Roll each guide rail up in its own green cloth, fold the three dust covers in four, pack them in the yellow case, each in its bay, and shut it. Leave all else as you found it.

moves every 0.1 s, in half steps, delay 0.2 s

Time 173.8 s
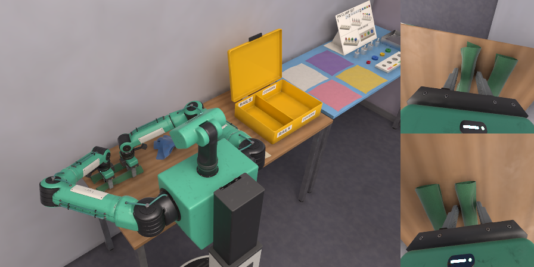C542 R410874589500600501560500420044e497791608 L383875568500600500440500580043e361784485

R503460500498500501504 L502460499500500503504
R504444499 L502442499
R504448499 L503444500500500500500
R503472500 L504470499
L502492499
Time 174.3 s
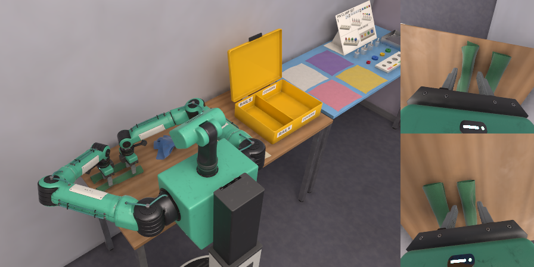C542 R410864590499600500560501420048e499786609 L383865568499600500440499580047e361779483

hold
hold
hold
hold
R504498499 L506496500
R506498500
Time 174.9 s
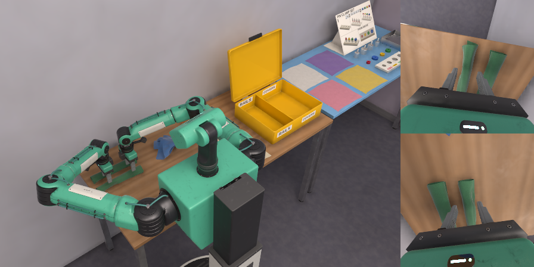C542 R411863590500600500560500420048e499785609 L384863568500600500440500580047e361779482

L504498502
hold
hold
R524468519500500500507e519478513 L520468517500500500508e509482522
R546438540500500500514e544460528 L539438538500500500515e509484522
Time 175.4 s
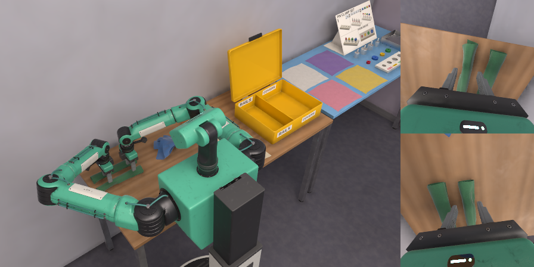C542 R411863590500600500560500420048e499785610 L384863568500600500440500580047e361779483

R555430550500502500500e555460532 L549428547e521470548
R556440549500502500508e551470527 L550440544498500501507
R555450550e555478526 L544448544
R554462549499500498503e555484523 L543460542500500500504
R553474552e553488520 L545468545
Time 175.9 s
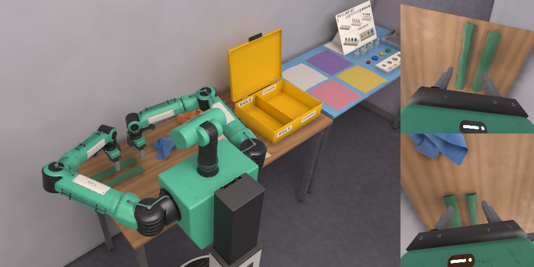C542 R424847602499600500560501420070e515775618 L395847580499600500440500580069e366771494

R556482555500500500503e551494519 L545476545500500500503
R557486556e556494518 L547480544
R556488555502500499504 L547482544502500499503
R557488556 L545484545
R559490558499500498503 L544486544500498500504
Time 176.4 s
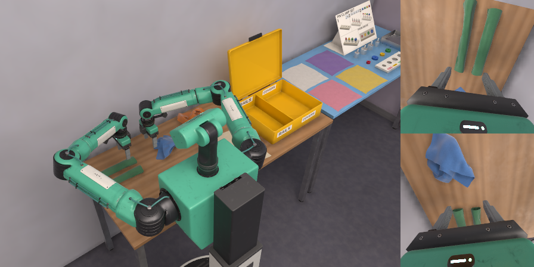C542 R441842619500600500560500420080e531772623 L409840595500600500440500580079e374768508

R557490559 L544486544
R557492559500500500503e549498507 L545488545500500500503e544498550
R559494560 L545490545
R558494563502500499504 L545490545503500500503
R558494563 L547494544
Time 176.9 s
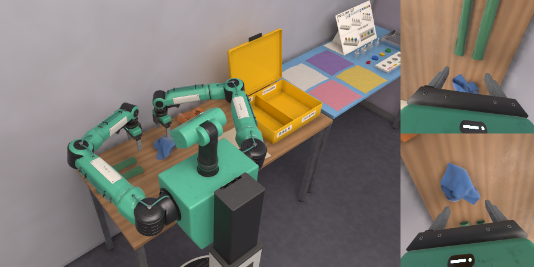C542 R457840636500600500560500420090e547772626 L421838608500600500440500580089e385768521

R556496560e538500501 L541496541500500500500
R535498536e521500500 L525496523
hold
L496498495
R496496495
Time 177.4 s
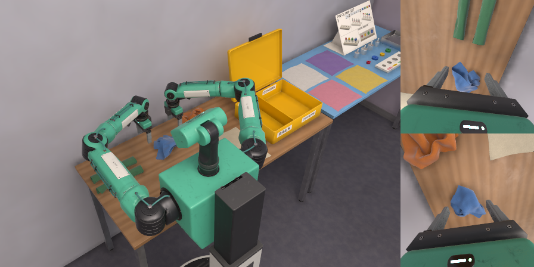C542 R467840647500600500560500420090e556772627 L428837615500600499440500580089e394770529

R502496496498500501497 L500500497500502500495
R511486488494500508500 L504502499500514500500
R517476480489500515500 L509504498501526502494
R520472474489500518500 L509506495501532502500e505506506
R519474473486500518496 L507508496500532500495e504506502
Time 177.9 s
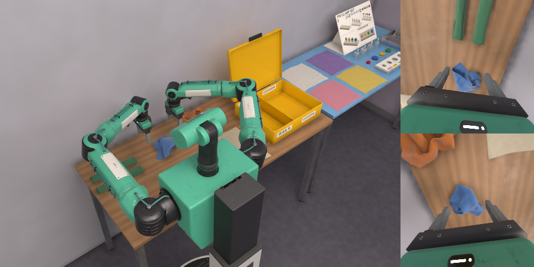C542 R469836644493600494560500420087e562773626 L429838615500600500451500587078e394770529

R517476471486500518500 L506510498502532499500e504510505
R516476473486500518500 L506514498500532500494
R517476474486500518500 L507514496500532500500
R517476474486500518496 L509514498501534502495
R519478473486500518500 L509514498501532502500
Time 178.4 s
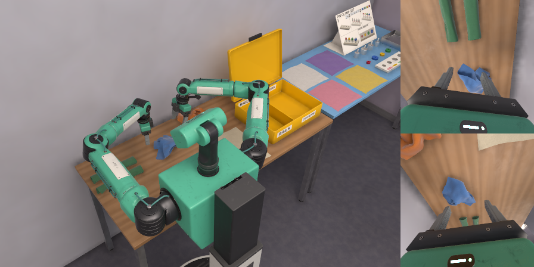C542 R473831638477596483560500420083e576775625 L431842615500600500478500597067e394772530

R516478473486500518497 L509516498500532500494
R516480473486500518500 L509518498500532500500
R516480473486500518500 L509518498502532499495
R516480473486500520500 L509520498502532499500e505510503
R516480473486500520496e538506485 L507520496500532500494
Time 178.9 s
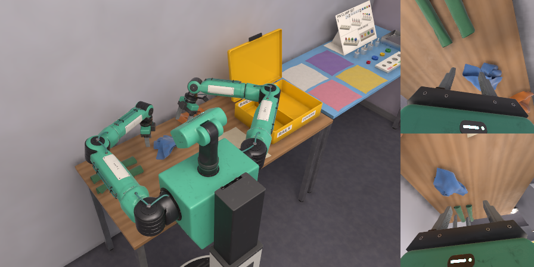C542 R478825632461588471560500420076e589779621 L433847615500600500509500600051e395777531

R516482473486500518500e533504487 L509518498501532502500
R514482474486500518500 L509520498501532502494
R515486471486500518500 L509522498500532500500
R515484471486500518500 L509522498500532500500
R515486471488500516500 L509524498500530500500
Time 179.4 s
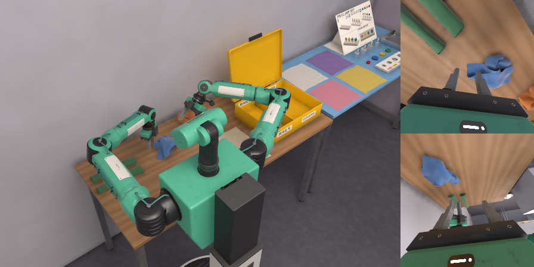C542 R483821625447575461560500420072e600781617 L436853616500600500540500592039e397779532

R513486472489500515497 L511526498500528500494
R513488472489498512500 L511526498501528502500
R514488474489498512500 L510530499501528502500
R513488472491500514500 L510532499500528500500
R515490471491500514500 L510532499502528499495
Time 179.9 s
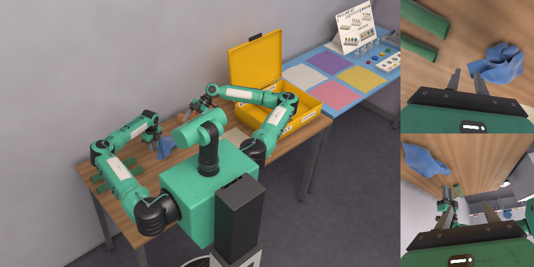C542 R487818618437562453560500420069e608784612 L439861616500600500564500577033e399785534

R516492473489500515500 L511534498502526499500
R513492475491500514500 L510534499501526502500e516518510
R508494485494500508500 L507520499501516502500
R502496493
hold
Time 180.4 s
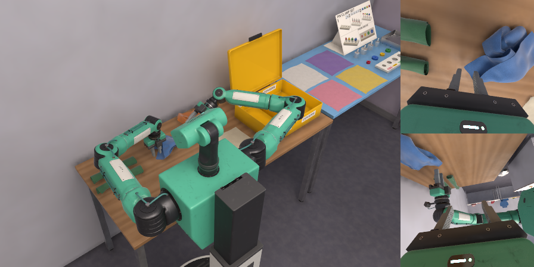C542 R490816612430550448560500420069e615786607 L442870616500600500580500560028e401790535

hold
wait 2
R499498496 L497498497
L496498495
hold
R499498496
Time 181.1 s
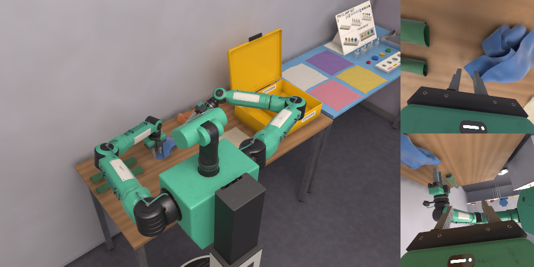C542 R490816612431550448560500420069e615786608 L441870616500600501580500560028e401790535

hold
hold
L502506499
L503514500
L501516502
L501516502
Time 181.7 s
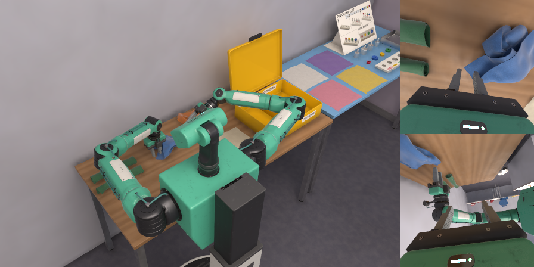C542 R490816612431550448560500420069e615786608 L441871616500600501580500560028e401791535

L503516500
L503514500497500500500
L502508499
L502502499
L499498498503500500500
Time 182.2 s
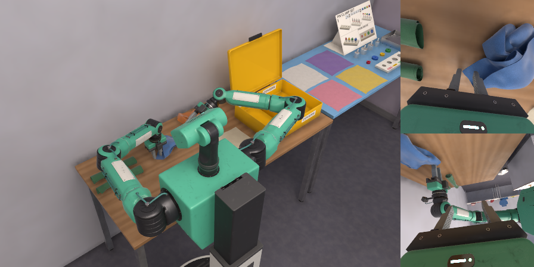C542 R490816612431550448560500420069e615786608 L442876617500600499580500560028e404794536

hold
hold
hold
L500500497
L500502497
L500504497
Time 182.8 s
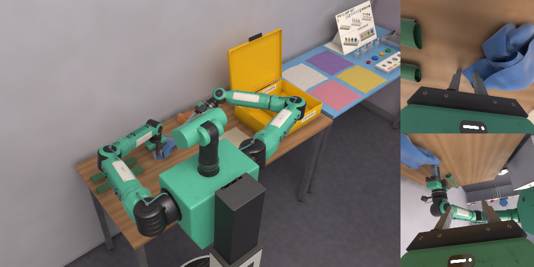C542 R490816612431550448560500420069e615786608 L442876617500600500580500560028e403794536

L500504497
L500504497
L500504497
L500504497
L500506497500500500493
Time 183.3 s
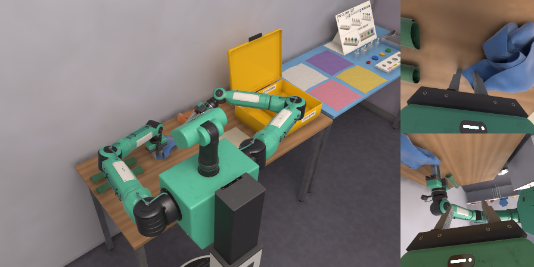C542 R490816612431550448560500420069e615786608 L442878617500600500580500560028e404795536

hold
L502504499500500500496
hold
L502506499500500500495
L503504500
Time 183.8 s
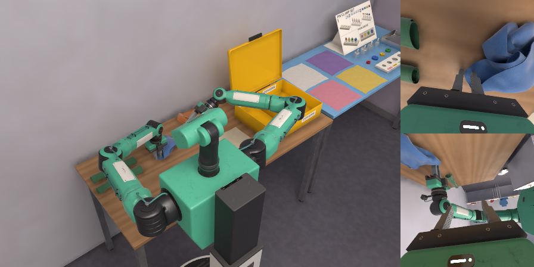C542 R490816612431550448560500420069e615786608 L442878618500600500580500560017e404795537

L504504499500500500497
L504504499
L504504499500500500497
L506504500
L504506499500500500495
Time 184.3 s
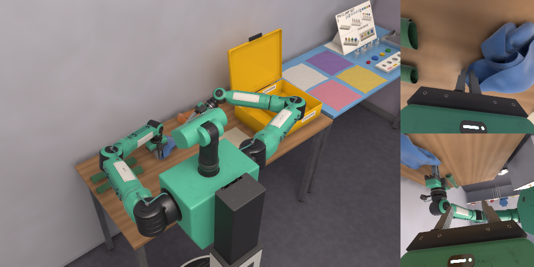C542 R490816612431550448560500420069e615786608 L443878618500600500580500560003e405796537

L504504499
L504504499
hold
L503506497
hold
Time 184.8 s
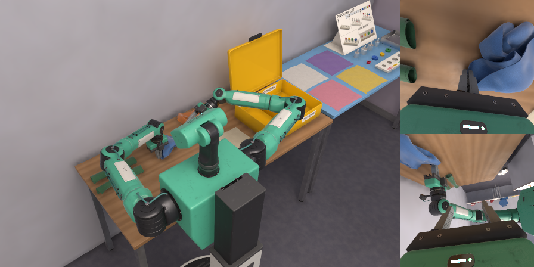C542 R490816612431550448560500420069e615786608 L444878619500600500580500560002e406796538

L502504496
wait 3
L503478492
L507450486499496498500
L507436486500494500500
L505434485500494500500e488464495
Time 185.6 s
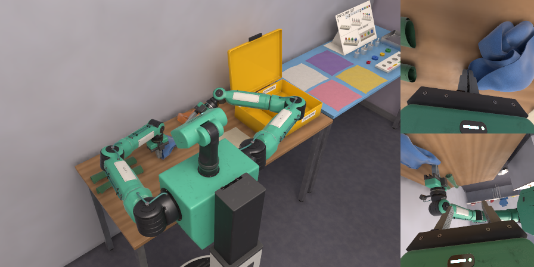C542 R490816612431550448560500420069e615786608 L444874618500600500579500561002e404793537

L505436485499494498500e489462494
L505436485499496498500e492464497
L505436485500496500500e490468495
Re495504504 L505436482500492500500e489466494
L504432480500484500500
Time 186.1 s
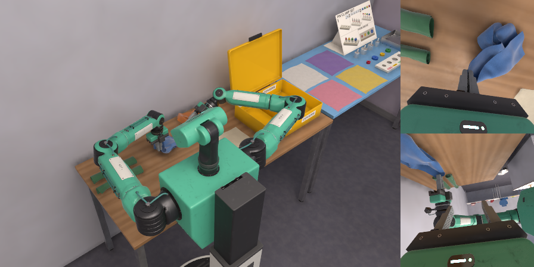C542 R490816612431550448560500420069e615786608 L446857615500600500576500565002e400782535

L506432479500478500500
L504432478499476498500
L504432478499474498500e493464492
L506432476500474500500e495460491
L506430473500474500500e494458487
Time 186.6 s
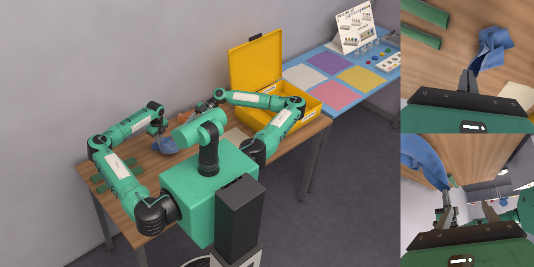C542 R490816612431550448560500420069e615785608 L447839610500600500563500578002e396772532

L503430470499474498500e494460487
L503430473499476498500
L503432473500474500500
L500434473500474500500
L500436473499476498500
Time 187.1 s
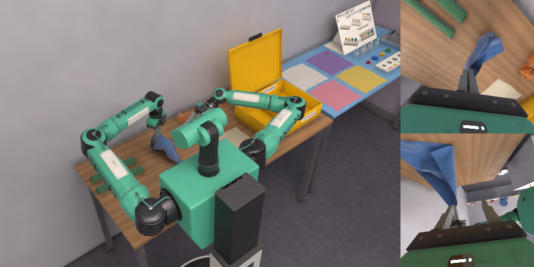C542 R490816612431550448560500420069e615786608 L448820603501600500542500591002e394760527

L500438473497474500500e498464486
L496442474498474501500e500460484
L497444476500474500500e498466483
L496448477500474500500e497474484
L493448477500472500500e497472484
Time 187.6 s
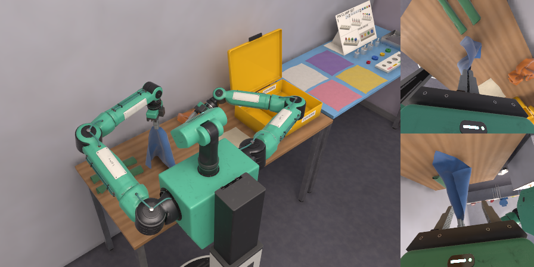C542 R490816612431550448560500420069e615786608 L448801596500600500516500599002e392750522

L492450475499470498500e497472481
L490450474499470498500e497472481
L489452475500472500500
L486452475500472500500
L486456472500472500500
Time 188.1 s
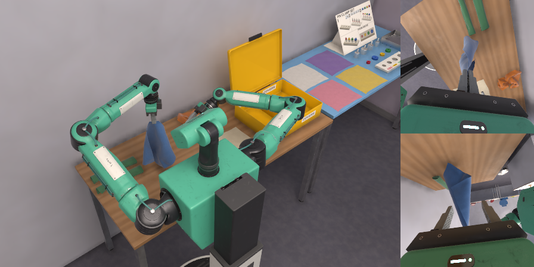C542 R490816612431550448560500420069e615786608 L446789591501600500491500600002e391741516

L485456474500472500500
L483458472500470500500
L482460473500470500500e496474474
L481462472500472500500e497474473
L481462472499472498500e496478474
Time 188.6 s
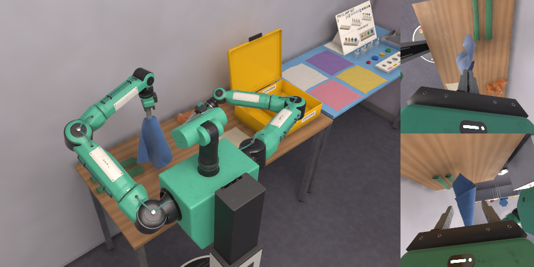C542 R490816612431550448560500420069e615786608 L442777585500600500463500593002e388734508

L479464473499472498500
L479468476500472500500
L487480482498484501500
hold
hold
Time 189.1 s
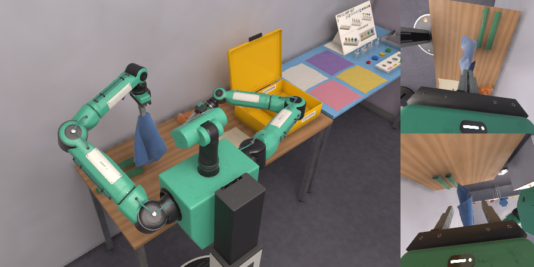C542 R490816612431550448560500420069e615786608 L436768578501600500440501580002e387729501

hold
hold
hold
L499498496502498499500
L499500496
